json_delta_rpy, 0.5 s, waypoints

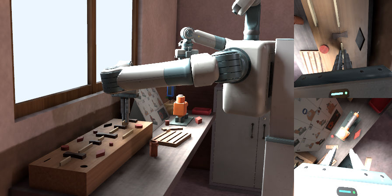R 543 -421 289, 0 0 -100, -73 -68 0, 56. L 642 53 114, 1 -5 -100, 97 25 0, 6. Base. Camera -373 1515 528, 51 -84 -17, -85 -52 2

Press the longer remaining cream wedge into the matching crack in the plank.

{"right": {"position": {"x": 0.0, "y": -0.4, "z": -0.1}}, "left": {"position": {"x": 0.8, "y": -3.3, "z": -19.1}, "rotation": {"roll": 3.1, "pitch": 0.7, "yaw": 0.0}, "grip": 0.00}}
